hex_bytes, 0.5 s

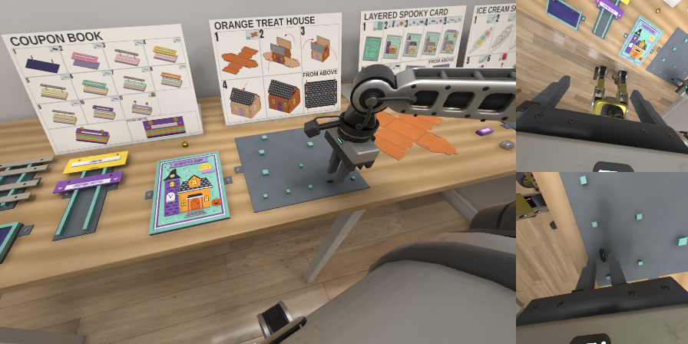R 186 366 321, 0 100 0, -24 0 97, 23. L -306 -46 127, 0 100 0, 89 0 46, 110. Base. Head -27 48. Camera 408, 0 75 67, 100 0 0

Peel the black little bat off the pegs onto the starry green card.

7FE8068C4800800800CA7800800800800800800000800800800800800
